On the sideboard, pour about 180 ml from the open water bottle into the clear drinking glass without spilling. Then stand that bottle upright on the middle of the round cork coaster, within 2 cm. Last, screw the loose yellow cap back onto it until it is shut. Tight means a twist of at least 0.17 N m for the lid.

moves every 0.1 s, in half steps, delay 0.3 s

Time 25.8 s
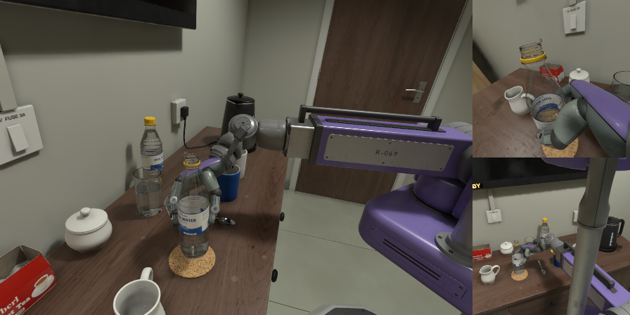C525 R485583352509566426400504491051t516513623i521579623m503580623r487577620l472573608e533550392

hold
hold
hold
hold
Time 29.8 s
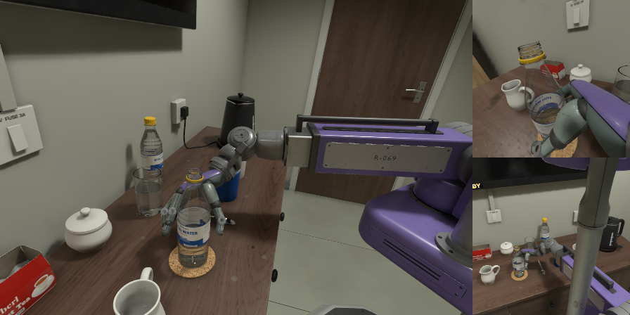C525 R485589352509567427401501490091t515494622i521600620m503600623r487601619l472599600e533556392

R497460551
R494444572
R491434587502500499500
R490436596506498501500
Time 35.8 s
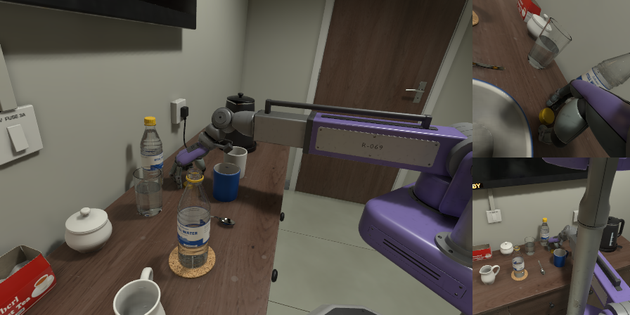C525 R470607426498600503407499464037t515520622i524573623m506574622r491531578l482532570e520555429

Rt500505499i499495499m500499499
Rt502518494i498489498m500493497r500499496l501500498
Rt504530487i497483495m500486493l501499496
Rt504533485i497481494m499484493r500499496l502499496
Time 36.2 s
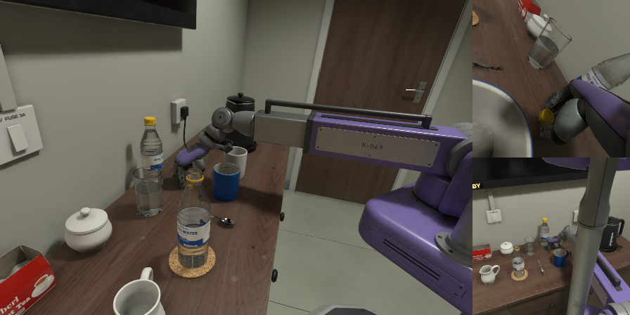C525 R470607426497600503407499464026t515524622i524565623m506566623r491531578l482532570e520555429

Rt504533485i497478493m499481492r500499496l502499496
Rr500499496l502500496
Rr500499496l501499496
Rm500483493r500499496l501499496
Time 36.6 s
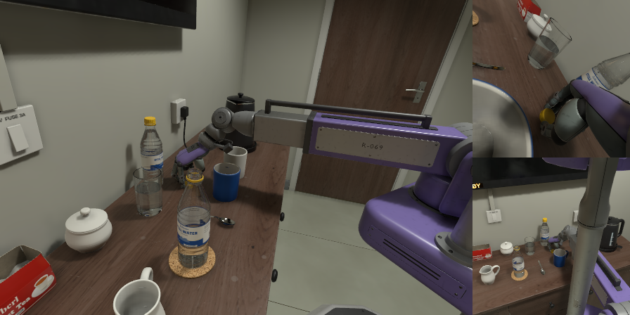C525 R470607426497600503407499464022t515527621i524564623m505565622r492530575l483531566e520555429

Rt504532486i496480494r500499496l500499496
hold
Rt504530488i496482495m500485494r500499496
Rt504528489i497483495m500486494r500500496l500501498
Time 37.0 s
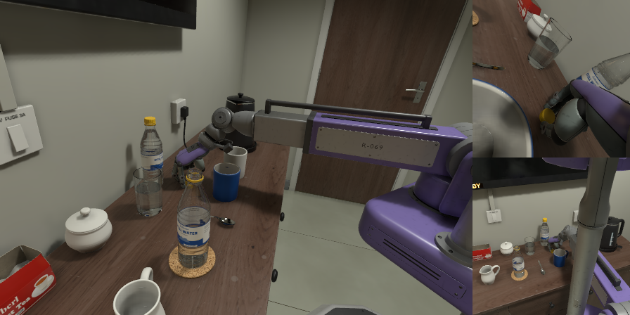C525 R470607426497600503407499464022t515527622i525563623m505564622r492529571l484530561e520555429

R503488500t504525491i498485496m500487495r500500496
R502468499t503524491m500488495
R504442489t503523491i498486496r500500497
R507420474t503522492m500489496
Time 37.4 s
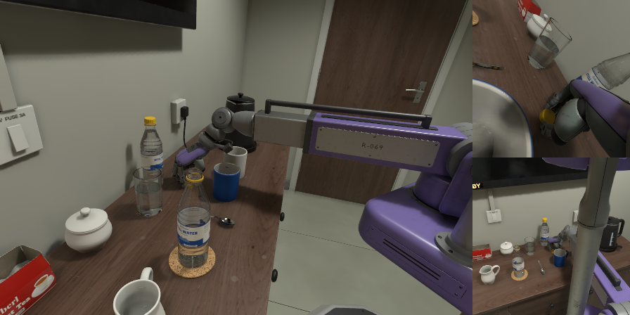C525 R470607426497600503407499464023t515526622i524564623m506564623r492528567l483530558e520555429

R511410456500496500500t503523492m500489495
R514410440500492500500t504528489i496484495m499486494
R518418427498486501500t504530488i496483495m499485493
R519428418498478501500t504531487i496482495m499485493
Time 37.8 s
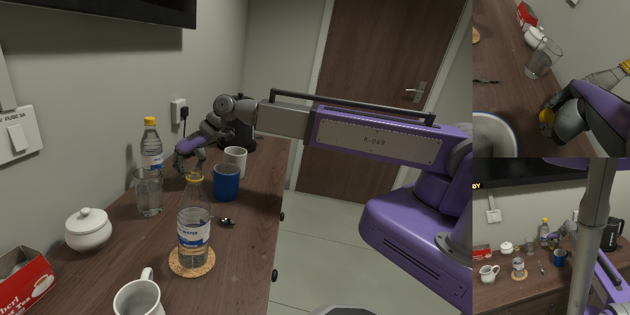C525 R471594423497600503407499464023t515526622i525563623m506564623r492528565l483531557e521547427

R521436414498472501500t504532486
R520440410497468500500i497481494
R520440407497466500500t504531487i497483495
R520442407498464501500t504530488m500486494
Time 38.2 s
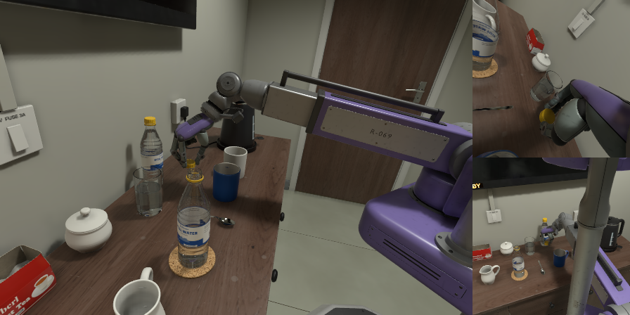C525 R474578407496600503412498453022t515526622i524563623m505564622r492528565l483531557e523533416

R522442406498462501500
R522442406497462500500t504528488i498483495m501487494
R520442407497464500500
R521444408497464500500t503528489m500487495
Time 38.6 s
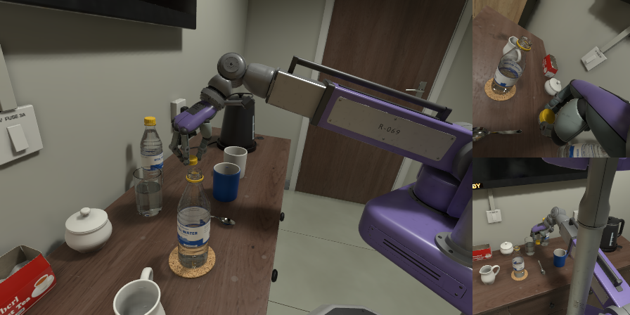C525 R478566388495600502426498433022t515526622i523564623m505564622r492528565l483531557e523523405

R521446408497468500500
R521450408497472500500
R517460419498478501500
R514480437500484500500
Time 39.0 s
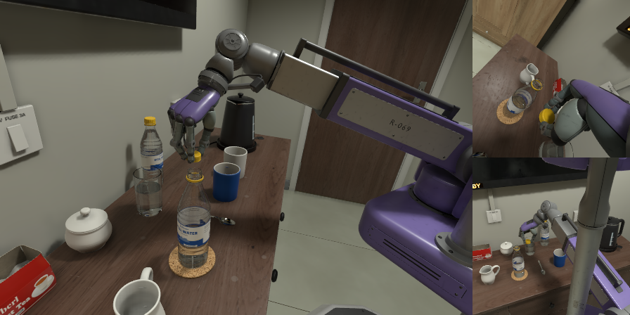C525 R483555369495600500445497417022t516526622i525563623m506564622r492528565l483531557e522513393

R510494461499490498500
R505500483
hold
hold
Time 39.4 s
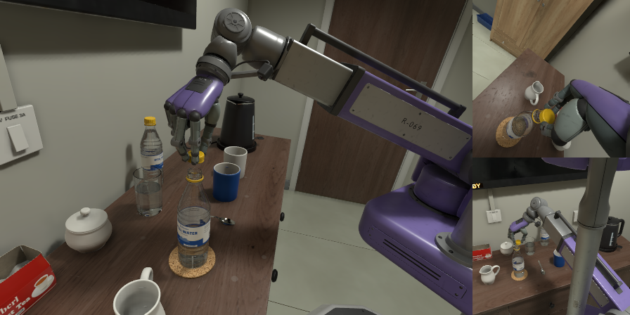C525 R486548353495600499457497410022t515526622i525563623m505564622r492528565l483531557e521507382

hold
hold
hold
hold
